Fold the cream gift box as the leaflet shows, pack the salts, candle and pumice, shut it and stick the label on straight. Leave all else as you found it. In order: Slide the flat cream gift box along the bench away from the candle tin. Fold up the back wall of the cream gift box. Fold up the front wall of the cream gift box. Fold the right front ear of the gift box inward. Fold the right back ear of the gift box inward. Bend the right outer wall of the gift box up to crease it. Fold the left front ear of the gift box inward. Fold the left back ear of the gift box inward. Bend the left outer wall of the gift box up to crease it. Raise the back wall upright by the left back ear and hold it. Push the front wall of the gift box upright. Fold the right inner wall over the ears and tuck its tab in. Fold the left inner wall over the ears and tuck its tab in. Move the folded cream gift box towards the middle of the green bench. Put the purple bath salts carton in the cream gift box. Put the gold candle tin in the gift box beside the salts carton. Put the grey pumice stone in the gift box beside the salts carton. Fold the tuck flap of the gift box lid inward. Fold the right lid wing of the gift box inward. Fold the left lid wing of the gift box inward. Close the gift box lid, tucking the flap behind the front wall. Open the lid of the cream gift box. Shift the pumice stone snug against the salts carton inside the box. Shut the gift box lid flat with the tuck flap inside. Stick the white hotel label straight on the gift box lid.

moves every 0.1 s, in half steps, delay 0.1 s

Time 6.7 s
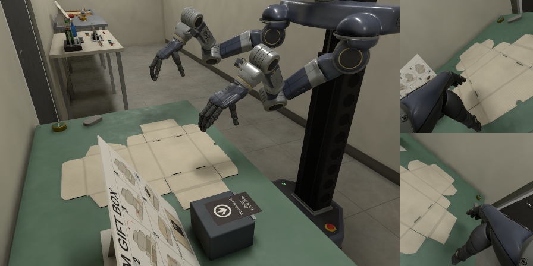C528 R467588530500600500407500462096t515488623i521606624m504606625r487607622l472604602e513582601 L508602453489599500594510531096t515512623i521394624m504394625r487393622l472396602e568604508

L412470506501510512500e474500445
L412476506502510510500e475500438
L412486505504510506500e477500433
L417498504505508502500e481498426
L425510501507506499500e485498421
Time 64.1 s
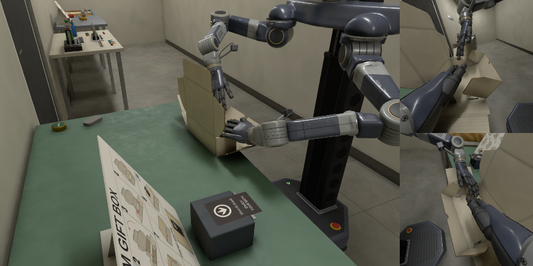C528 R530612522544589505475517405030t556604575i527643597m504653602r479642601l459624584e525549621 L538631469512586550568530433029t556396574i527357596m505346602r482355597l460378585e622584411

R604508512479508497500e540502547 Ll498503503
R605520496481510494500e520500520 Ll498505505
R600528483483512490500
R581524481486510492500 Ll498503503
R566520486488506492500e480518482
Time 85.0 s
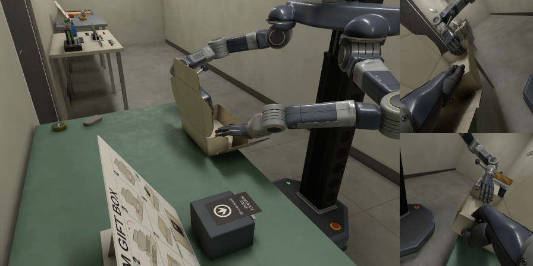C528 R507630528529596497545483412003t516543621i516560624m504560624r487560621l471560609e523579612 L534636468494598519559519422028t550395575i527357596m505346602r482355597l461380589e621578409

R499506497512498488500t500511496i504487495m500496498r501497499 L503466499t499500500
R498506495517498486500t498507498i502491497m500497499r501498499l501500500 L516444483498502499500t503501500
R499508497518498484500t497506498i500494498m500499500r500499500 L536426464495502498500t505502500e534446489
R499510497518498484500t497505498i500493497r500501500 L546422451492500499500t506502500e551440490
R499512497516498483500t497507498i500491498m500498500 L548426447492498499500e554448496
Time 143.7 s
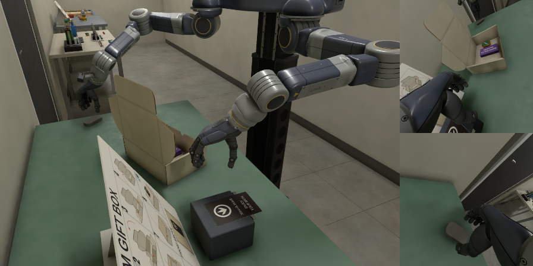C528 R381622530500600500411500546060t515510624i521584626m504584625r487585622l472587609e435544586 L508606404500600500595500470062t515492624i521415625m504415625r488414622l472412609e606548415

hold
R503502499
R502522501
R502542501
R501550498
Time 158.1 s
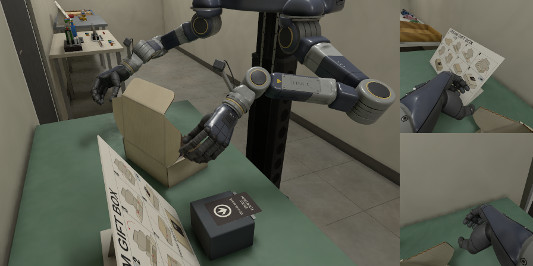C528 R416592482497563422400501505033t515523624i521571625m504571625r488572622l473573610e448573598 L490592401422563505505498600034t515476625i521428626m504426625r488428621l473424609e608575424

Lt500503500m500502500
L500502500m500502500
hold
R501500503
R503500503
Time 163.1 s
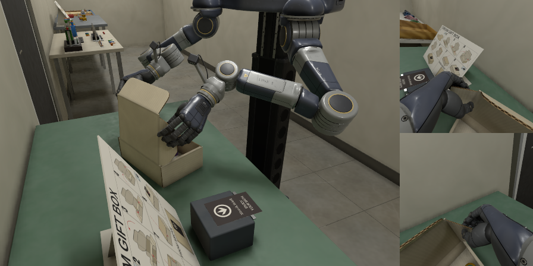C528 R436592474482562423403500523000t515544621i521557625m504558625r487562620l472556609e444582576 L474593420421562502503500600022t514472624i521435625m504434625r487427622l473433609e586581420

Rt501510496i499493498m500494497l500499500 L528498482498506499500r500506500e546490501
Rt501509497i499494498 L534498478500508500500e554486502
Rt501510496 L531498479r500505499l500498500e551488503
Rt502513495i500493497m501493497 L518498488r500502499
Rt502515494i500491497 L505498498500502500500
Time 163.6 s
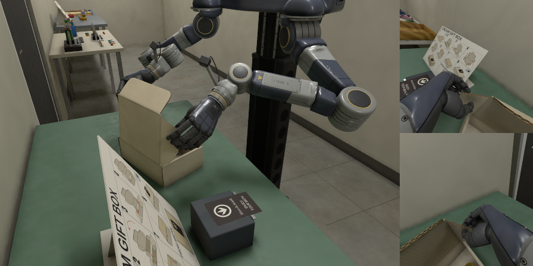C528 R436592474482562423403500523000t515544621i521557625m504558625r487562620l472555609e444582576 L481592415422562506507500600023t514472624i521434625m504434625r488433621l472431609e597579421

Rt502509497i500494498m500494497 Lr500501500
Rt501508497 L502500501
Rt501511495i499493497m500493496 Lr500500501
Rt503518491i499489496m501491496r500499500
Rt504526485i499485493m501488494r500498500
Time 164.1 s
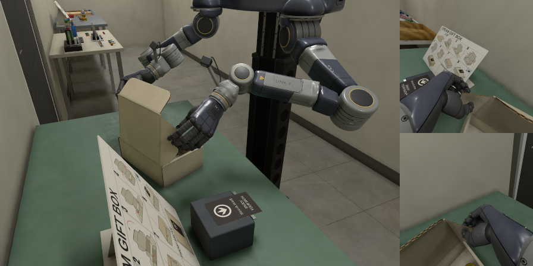C528 R436592474482562423403500523000t515544622i521557625m504558625r487562620l472555609e444582576 L481593415422562506508500600023t514472624i521434625m504434625r488434622l472431609e598578422

Rt504527485i499484493 L503500503500498500500t501496500i500504500m500505500r500505500l500505500
Ri499483493m500487494r501498500 Lr500506500
Rr501497499 L501500503t500496500i500504500m500505500r500506500l500505500
Rt505527485 Lt500497500i500505500m500505500r500500499l500505500
Rt505527484m501486493 Lt500497500m500505500l500505500
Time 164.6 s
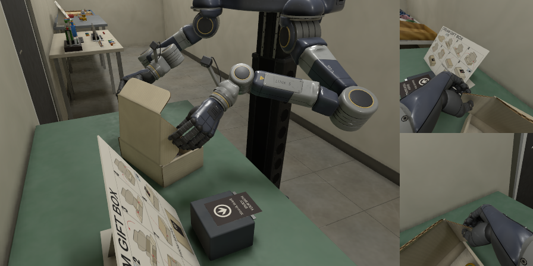C528 R436592474482562423403500523000t515545621i520557625m504558625r488560620l472555609e444582576 L482593415422562506507500600014t515468624i521439625m504439625r487438622l472437609e598579422

Lt500497500i500505500m500505500l500505500
Lt500496500i500505500m500503500l500505500
Lt500501500i500505500m499500500l500505500
Ri500483492r500499500 Li500505500l500504500
Lt501491497i500504498m500504498l501504500
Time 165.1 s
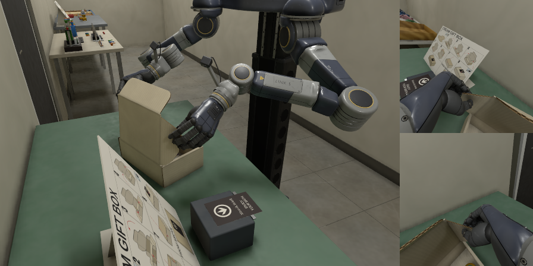C528 R436592474482561423403499523000t515545621i520557625m503558625r488560620l472555609e444582576 L482593415422562506507500600006t515466624i521446626m504442626r487436621l472445609e598579422

Lt503476491i499510495m501508496r500502500
Lt504467485i499514492m501511495r500503499
R502500501 L502500501500496500500t504469485m501512495r501505499
R510500498500506500500 L504502506500484500500t505467483i497514493m500513494r501506498
R518502495500512500500 L506502511500474500500i494512494
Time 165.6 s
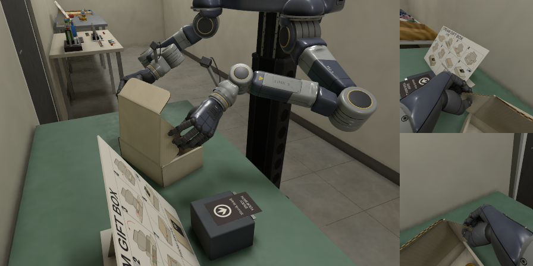C528 R436592474481562424403499524000t515545621i520557625m503558625r488561621l472555609e444582575 L481593416421562504505500600000t515461623i526452623m505443626r488437621l473448609e597579422

R520502489499512497500 L506502516500468500500t506467482i494514493m500514493l500501500
R523500484499512497500t506527485r500497499 L506504516500466500500e437524504
R519500482 L504504520500466500500e430518504
R517500481 L501504522502468501500e430516506
R514498484 L500504524502478501500i496516491
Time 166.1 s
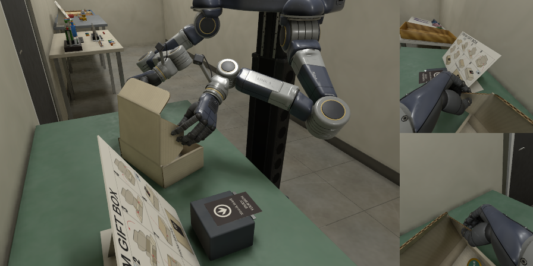C528 R441592471474561426406500533000t517545622i519558625m503556624r488557620l472555609e444585564 L483593419424561481476501597000t514460623i523450624m502444626r488438621l473449609e583586423

R510498487 L499504526500488500500
R508498488 L496502529
R507498490t503528483i501480492m501489494r500499500 L493502530t506468483i497518490r500502500
R506498492 L489502530
L485502528503506499500t505469483i497521489m502509495r500501500
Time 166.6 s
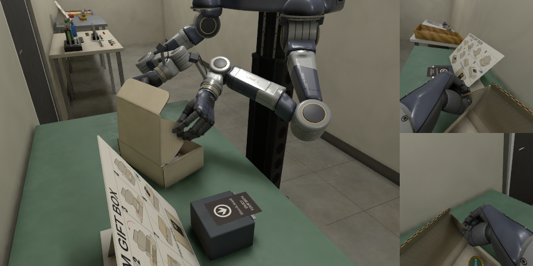C528 R441592468473562426406500534000t519544622i522559625m503555624r488557620l472555609e444585560 L482593425425561473467501594000t516459623i522448625m502447624r488442620l473449609e573588425

R507496494 L481500527503510499500
L482500525500512500500m502506497r500501500e486494498
R509496495t498528483m501492496 L480502524500512500500t502469483i498521490r500501500e486494496
R511496496e496494500 L480502524e485496500
L484502521502510501500
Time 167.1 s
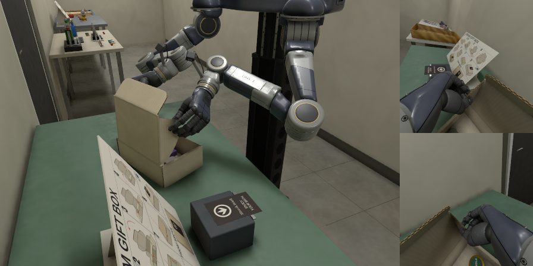C528 R441592469472562427407500536000t521544622i524560626m503555623r488556620l472555609e444585559 L479593429425561476470501596000t518459623i520444625m504447624r488443620l473449609e568588425

hold
Lt500470484r500501500
hold
R514500493497492503500t496525485i495480492 L491506516501508503500t499474487i500521491m500507498
R522514499487488514500t494520489i496483493m501494497r500501501 L495518526491508511500t498479490i500518492m500505498
R530528507479484521500t494516492i498485495m502495498e523530556 L503530537484506521500t497483493i500516494m500504499e527534523
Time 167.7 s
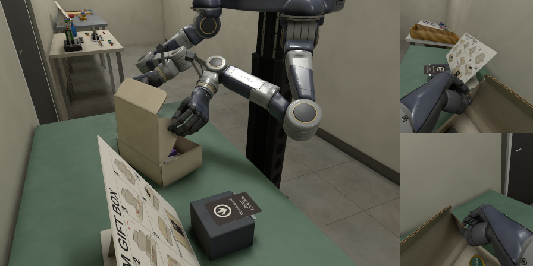C528 R441593469471560426406498535000t520544622i521561626m503555624r488556620l472555609e444585560 L478594430424560475471503596000t518459623i520444626m504447624r488444620l473449609e568588425

R537536515482486516500t494513493i500486495e537544558 L510536542485508519500t497486494i501515494m500503499r500499501e539548535
R539538515487490510500t493511495i499486496m501495498e543546550 L514540537490508513500t497488495i502514495e542546538
R535542514490492509500t493510495i499487496m500495498e542540547 L514542533493508510500t496490496m500503499e545538536
R530546516489492510500m500496498e540530548 L516542529491508509500t495491497i499515495m500502499e547530532
R525548518489492510500t494510496i500487496e532520547 L517544525491508511500i499514495e548522526
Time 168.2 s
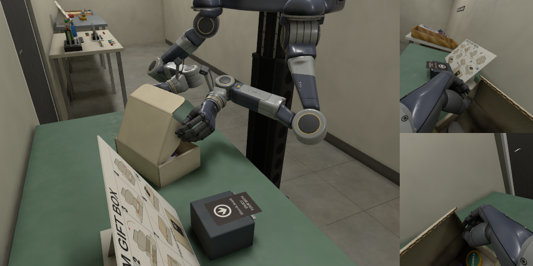C528 R448601475466544417406488533002t517543622i521563626m504556625r488557621l472555609e453595573 L484602437416544468470512595001t516460623i521442626m504447625r488443621l473449609e577598434

R519544515490492509500t495509496e517506536 L515542520491506509500t497491497m501501500e541514521
R513526506i499488497m500497499 L508526512496506505500m501500500e524506511
R507510499i499489497 Lt499491497
R506504496
hold
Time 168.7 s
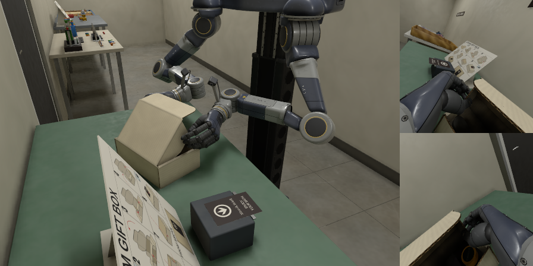C528 R450607478465537414406485532003t515541623i521562626m504556624r488557621l472555609e457597580 L487608439413537467471515594002t514461624i521442626m505447625r488443621l473449609e585602438

R506502496t498507497i500492498m500499499 Lm499500500
R507498499t499502500i500498500m500499500
R509492509t500499500i500501500m500501500r500501500l500501500 Lt500491497
R513480530t500498500i500502500m500503500r500503500l500503500 Lt500492497m500503498
R515470550t500501499i500498499m500500499r500501500l500501500
R505466562t500500499i500498499m500501500r500501500l500501500 Lt500492497i499515494
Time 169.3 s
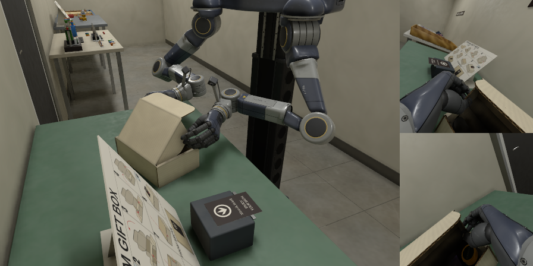C528 R452605482466538414406486531008t515539623i521565627m504558624r488559621l472557609e456594585 L486608439413537468471515595000t514461624i521444626m504447624r488443621l473449609e585602438

R496468557505496504500t500495500i500503499m500505500r500504500l500505500
R492470532524482515500t500484502i500512500m500514501r500514501l499516500 Lm500501500
R496470505542470523500t500491502i500503500m500506501r500506501l500507500e447412516
R497468492551464527500t500487501i500507500m500510501r500510500l499513500e445402501
R499466488553462528500t500494500i500501499m500503500r500503500l501506500e448392499
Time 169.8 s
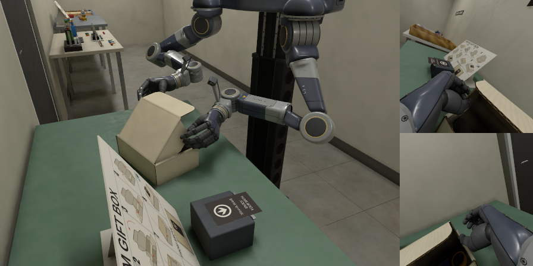C528 R451598492473549417405472515026t515529624i521571626m504568625r488569622l471568610e448579593 L486608440413537468472515595000t515462624i522445626m504449624r488443621l473449609e585602438

R500466489551462527500t500487500i500510499m500511500r500512500l501513499e458386492
R500468489551464527500t500496500i500501500m500502500r500502500l501503499e463378484 Lm500499500
R500470489551464527500t500490500i500508500m500509500r500509500l501508500e472366479
R502472490546466525500t500491500i500508500m500509500r500508500l501506500 Lt501490497i498513495m501501500
R502482495527480514500e501440494
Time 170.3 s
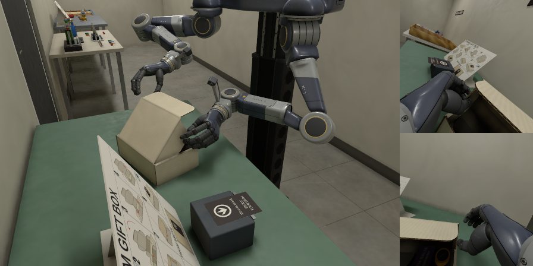C528 R451590489481581444422453459049t515515624i521579625m504578625r488580622l473582609e436539589 L486608440413537468472515595001t515462624i522445625m504448624r488443621l473449609e585602438

R503494499509494504500l500504500e503508508
Rt501500500i500499500m500499500r500499500l499501500e504540515
R500494496515492507500t501496500i500503500m500503500r500503500l500505500
R502482481537478516500t500499500i499500500m501500500r499500500l500501500e491422465
R512480453546476510500t500495500i500505500m500505500r500505500l501503500e482426422
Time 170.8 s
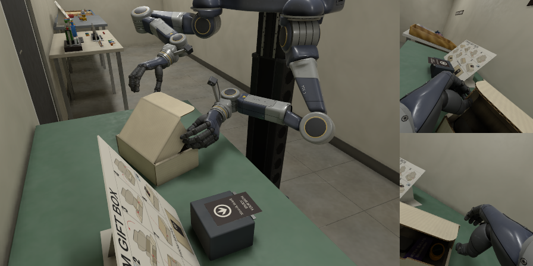C528 R451588488480588456431456443062t515508624i521585625m504585625r488586622l472588609e436534587 L486608440413537468472515595000t515462624i522446626m505449624r488443621l473449609e585602438

R525488424545488492500t500499500i500501500m500501500r500501500l500502500e477456376
R534498404542498479500t500495500i500505500m500505500r500505500l500503499e484470346
R540502391536506472500t507501501i500501500m500502500r500502500e497484341 Li498512495
R543504385533512471500t513500502i500504500m500505500r500504500l500504499e511498343
R543508385531514470500t518503503m500503500r500503500l499505498e526510349 Lt494493497i499519493
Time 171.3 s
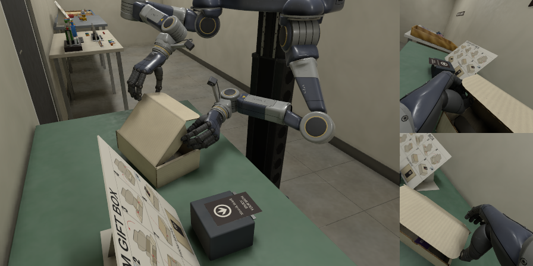C528 R457586470491599490433487427076t501499622i521589625m504589625r488590622l473589609e433526557 L487608438413537466470515594003t520461624i521437628m505449624r488443621l473449609e586602438

R540518411526512472500t523506504e528518383 Lt495491496i501523493
R539536447518508475500t539509507e521526424 L489496524
R535550476516506479500t538504508i500499500 Li501519495l500498500
R517550490516508483500t513509503i500495500m500497500r500499500l500498501
R510534498512506488500t498503500i500501500m500499500r500499500l500500501
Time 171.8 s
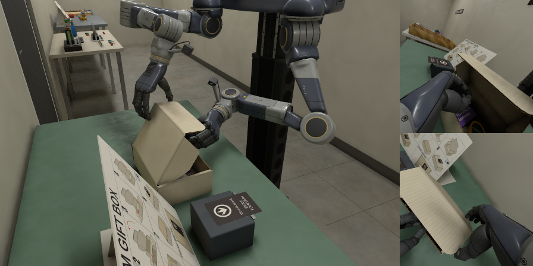C528 R468593452517597517431524431079t519498624i521592625m504592625r488593622l472594607e439533531 L486608440413537469472514595000t517455621i521445625m505449624r488443621l474448609e585602438

Rt496504500i500501500 Lt498504503i499504500m499500501r500503501
Rt497502499m500501500r500501500
Lt498502502r500504500
R502498501500500500500t499499500l500502499 Lt499499500i500504499r500504500
Rt500498500 Lt501493497i500507498m500503499
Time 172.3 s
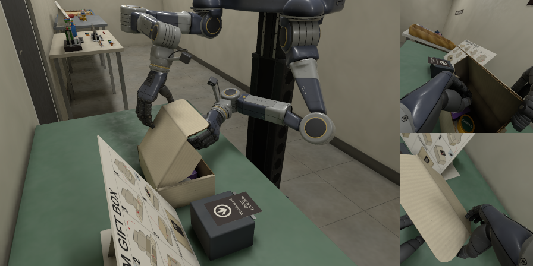C528 R469596452521596520431529434075t515503624i521593625m504592625r488593622l472592608e439534530 L486608440413537469472515595000t515459624i521447626m504449625r488446622l473447609e585602438

R501500503 Lt501487495i499509496m501504498
R501502503 Lt501490496i499507497m501503499
Rt501500500 Lt500498499i500503498m501500500
Ri501499501 Li500504499m499500500
Li500503499
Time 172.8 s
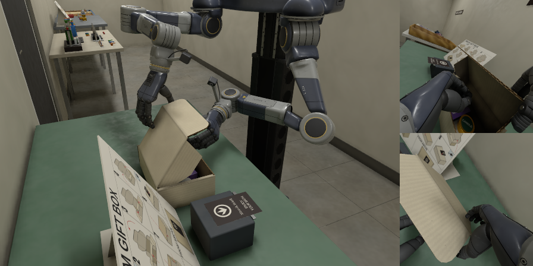C528 R469596452521596520431529434077t515501624i521593625m504592625r488593622l473591608e439534530 L486608440413537469472515595000t515458624i521448625m505450625r488449622l473447609e585602438

hold
Ri500499500 L507496503
L539482511499502497500t500501500i500499500m500497501r500497500l499497500
L574464516499508493500t500503500i500497500m501495500r500496500l499496500e562474484
L589460498500524476500t500512501i500487500m501487500r500486500l499487500e613440472
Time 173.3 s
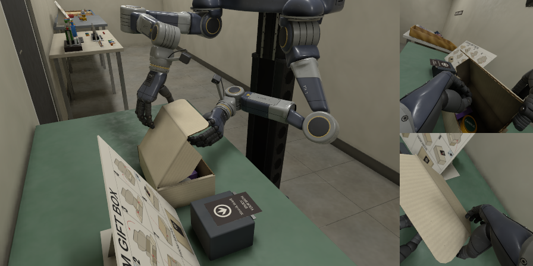C528 R468596452521596520431529434076t515501624i521592626m504592625r488593622l473591608e439534530 L492606441413539470474516595000t515459624i521448626m503449625r488448622l472446609e587601437

L588464476498540460500t500504501i500495500m500494500r500495500l500495500e649390466
Ri500499500 L579470470498544455500t500510501i500490500m500490501r500491500l500492500e657360478
L568474471498542455500t500515500i500486500m500485501r500487500l500489500e639348499
L549470474498540460500t500507500i500493500m500493500r500493500l500493500e595334499
L523462478498536464500t500510500i500490500m500490500r500490500l500488500e543330482
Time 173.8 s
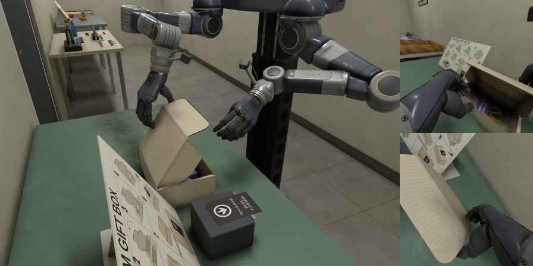C528 R469596452521596520431529434076t515501624i521592625m504592625r488593622l473591608e439534530 L513598435427569498515519597029t515475625i521431626m504431626r488431622l472431610e623571432

Re501500498 L507458479498534466500t500509500i500491500m500491500r500490500l501489500e506332483
R499502502 L498462484499528473500e496366494
Ri501498500 L499476493501514487500e506462507
Le512542508
L504500502500500500500e515570511
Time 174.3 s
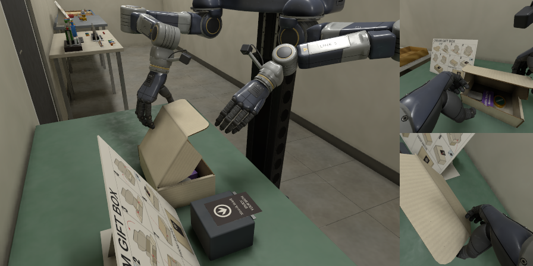C528 R468596452521596520431529434076t515501624i521592625m504592625r488593622l473591608e439534530 L515590432445583513541513590048t514485625i521421626m504421626r488420622l473419609e629537431

Ri500499500 Le511584514
Le504580515
Le499576517
Le495578520
Le491574520
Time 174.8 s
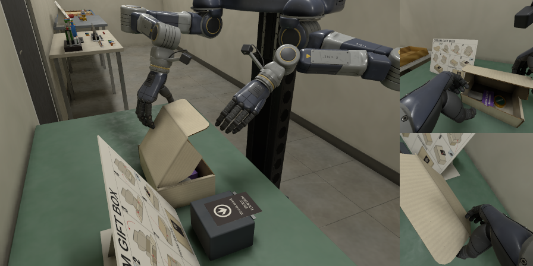C528 R469596452521596520431529434076t515501624i521592625m504592625r488593622l473591608e439534530 L516591432445583513541513590049t514485625i521421626m504421626r488420622l473419609e632557435

Le488574523
Ri500500501 L499494497501504494500t501505500i500496500m500495500r500496500l499495500e482548505
L496474485498518479500
L491454476497530468500e459414425
L482442472497538462500t500505500i499495500m500496500r500495500l500496500e442408419
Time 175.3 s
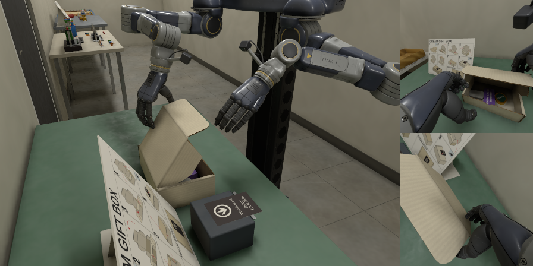C528 R469596452521596520431529434076t515501624i521592626m504592625r488593622l473591608e439534530 L515586428459590517553508585057t515489625i522417626m504416626r488417622l472414609e626562431

L474438471499546453500t500505500i499495500m500496500r500495500l501498500e418400419
Ri500500499 L457446474498550451500t500506500i500494500m500494500r500494500l500495499e390394422
L426470480498552451500l500497499e355406433
L402496485498550451500t500504500i500496500m500496500r500496500l500496499
L392510487497546453500
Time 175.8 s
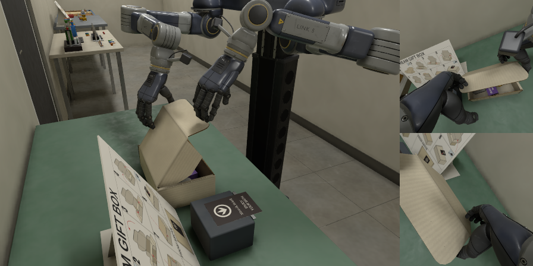C528 R469596452521596520431529434076t515501624i521593625m504592625r488593622l473591608e439534530 L504576421507597524580480556070t515496625i521411626m504410626r488410622l472409608e603540414

L398522494497540462500t500502500l500498499
L412542506497528472500
L440554512499516482500e405508512
L474550508501506487500e450512508
L498540504502502490500
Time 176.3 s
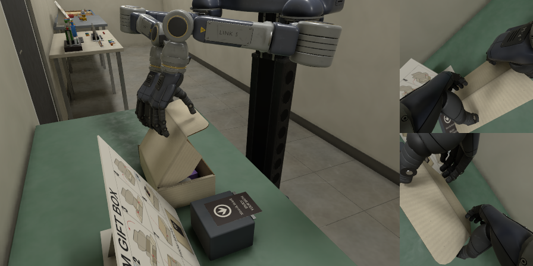C528 R468596452521596520431529434076t515501624i521593625m504592625r488593622l473591608e439534530 L483585421542589517583455533075t515498625i521408626m504408626r488408622l472406607e563535412

Ri500499501 L505532502501500494500
R494494517 L505522502502498496500
R479486552 L503512503
R455478565492492507500t500501500i500499500m500499500r500498500l499502499 L503506503498500504500t500499500i500499500
R428470549472476524500e472484610 L508506506495500511500t500494501i500501500m500501500
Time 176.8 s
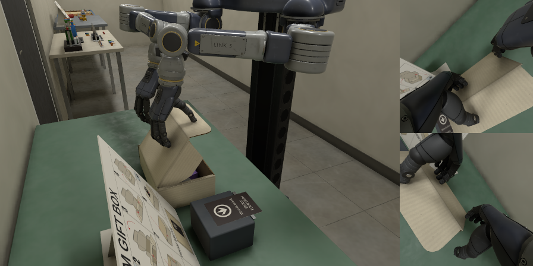C528 R465594459520596519431528433076t515501624i521592626m504592625r488593622l473591608e437534535 L484591421546587519581451532077t515500624i521408626m504408626r488408622l472406607e559538412

R416476515460460530500t500503501i500501500l499502500e478498613 L513510506493500515500t500488501i500504500m500503500
R423498476467446520500t500501500i500499500m500499500e485534579 L515512507493500516500t501484500i500506500m500504499
R430520447476442509500e491558535 L513514506494500517500t501489500i500503500m500503499r500505500l500505502
R439534431486444502500e497550497 L510514502496500514500t500495500m500503500r500508500l500507502
R450540425492446499500e501550463 L508512501495500511500t500495500i500503500m500503500r500508500l500508501
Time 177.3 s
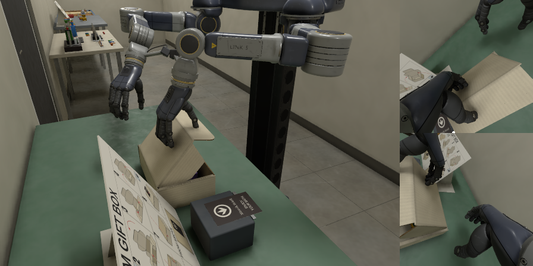C528 R443595452502600495470495405073t515503624i521591626m504591625r488591622l472593608e431540557 L486594422533594513587465535066t515493625i521412626m504412625r488412622l472410609e570541410

R468542415492446494500e508572438 L505508502t500496500i500502500
R486546408488446492500e518584420 Lt500497500i500501500
R515552408486450492500 Lt500498500i500499500m500501500
R544552408484456491500 Lt500499500
R557552412484462491500
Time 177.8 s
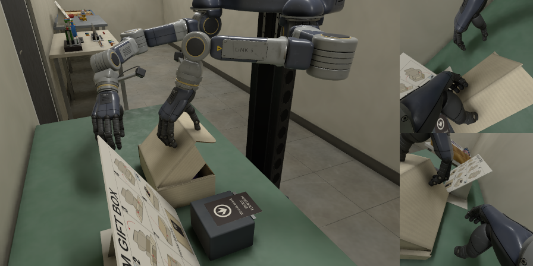C528 R440606430511599488513487402073t515503624i521590626m504591625r488591622l472593608e435556541 L487595422530595512588468535067t515495625i521413626m504413625r488417622l473415609e572541410

R555550417484464493500 Li500499500
R541536442487474494500 Lt500498500m500500501
R521516477493488497500 Lt500499500
hold
R500498504 L501500503i500499500
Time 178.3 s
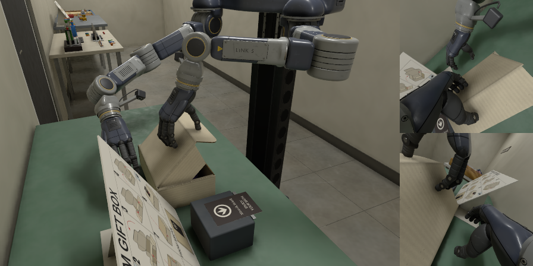C528 R451615414520596482534476409073t515503624i521590626m504591625r488591622l472593608e448568521 L487595422530595512588468535069t516496624i521412626m504413626r488417622l473415609e572541410

hold
hold
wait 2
R503496503
hold
R501498503
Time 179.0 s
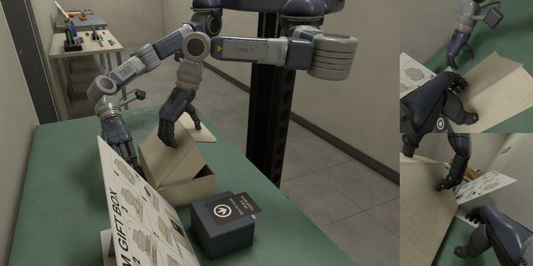C528 R451615415520596482534476409073t515503624i521590626m504591625r488591622l472593608e448568521 L487595422530595512588468535069t516497624i521412626m504413626r488417622l473415609e572541410

hold
R503502503
R508520506
R514538508e505514504
R518546508
R516542507 L502504501498500504500
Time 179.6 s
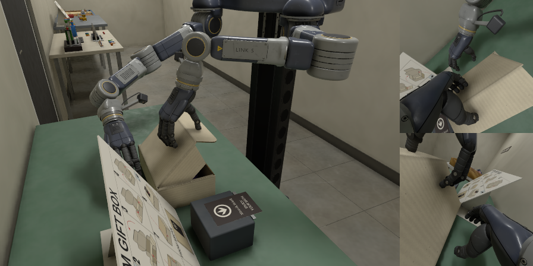C528 R452620415520596482534476409073t515503624i521590626m504591625r488591622l472593608e448570522 L487595422530595512588468535069t516497624i521412626m504413626r488417622l473415609e572541410

R520528509 L505518502494500519500
R521512512 L509530504489500530500
R514504508 L505534502489500530500t499500500i500496499m500494499r500491500l500491499
L496534500490500526500
L488536497490500522500i500497500m500496500e520532505
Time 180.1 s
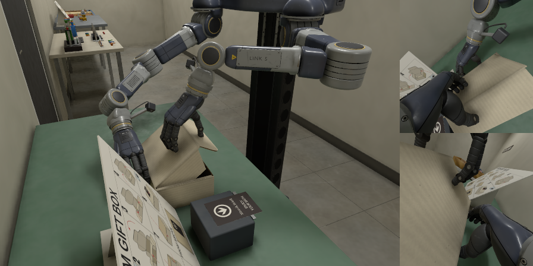C528 R457626417520596482533476409073t515503624i521591626m504591625r488591622l472593608e449574525 L487601422514599506592485537074t515501624i521411626m504412626r488414622l472412609e581547410

L484534497493500516500t500495501
L479532493t500493501
L477528492498500505500t500491501
Ri502500499 L485516495498500504500t500488501
Lt499487501
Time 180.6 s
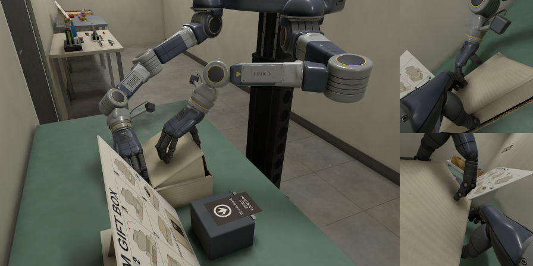C528 R456626417520596481533476409073t514503624i519591626m504591625r488591622l472593608e449574524 L483609421503600501593497537084t515506623i521407625m504408625r488408622l473407608e583554411

Lt499485501
Ri504500500 Lt499485501
Lt499484501
Rt502499501i504500501 Lt499484501
Ri505500501 Lt500483501
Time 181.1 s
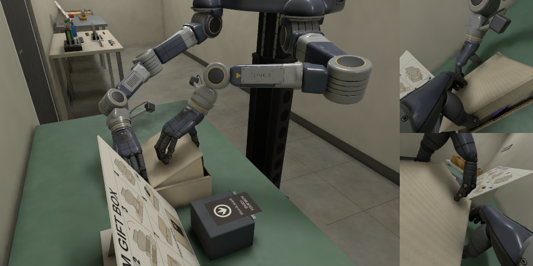C528 R455626417520596482532476409073t514503624i519591625m504591625r488591622l472593608e449574524 L483610421502600501593498537081t515503624i521407625m504407625r488408622l473407608e583555411

Ri505499501 Lt500483501
Rt502498500 Lt500482501
Rt501505500i502496500m500498500
R512498503500496500500t501514500i501491501m500496500 L495506498500500500500t500481501m500502500
Rt502523498i501487500m500494499 L496514498494500513500
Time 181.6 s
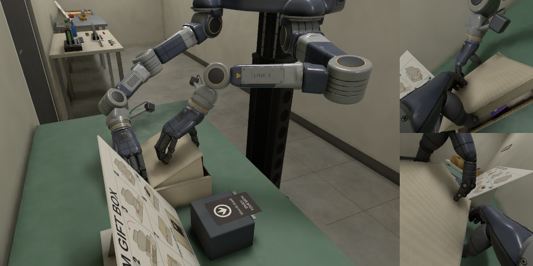C528 R455626417520596481532476408071t514505625i519590625m504590625r488591622l472593608e449574524 L483610421501600501593498537080t515502624i521407625m504407625r488408622l473407608e583555411

Rt502517499i502490501m500496500 L500524500490500528500t499480501
Rt502503500i503495500m500499500 L506528501487500534500t500480501
Rt501493500i503499500m500503500 L510524502487500534500t500482502i500498500m500499501r500497500l500497499
Rt501490501i503500500 L505512502493500515500m500497501
Rt501490500i503501500m500503500 L501498503503500493500t499485502i500498500m500497500r500497500e486472487
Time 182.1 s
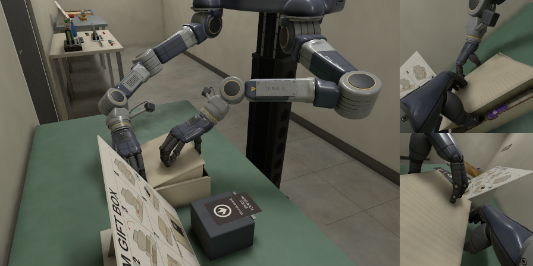C528 R455626416520596481532476408052t514519624i518586625m504586625r488591622l472593608e449574524 L484615421480598492591522536077t515499624i521407626m504408625r488407622l473406607e596569416

Rt501492500i503501500 L500490500507500479500t499491502i500496500m500495500r500496500l500497498e466444474
Rt502494500i503502500m500502500 L502490501509500475500t499492502m500497500e460446478
R513500506t502495500 L505494502509500475500t499499502i500493500m500493500r500493500l499494497
L509500504509500475500t499499501r500496500l499494497
Rt501496500 L513510506509500480500t500505499i500492498m500491500r500493499l499493497
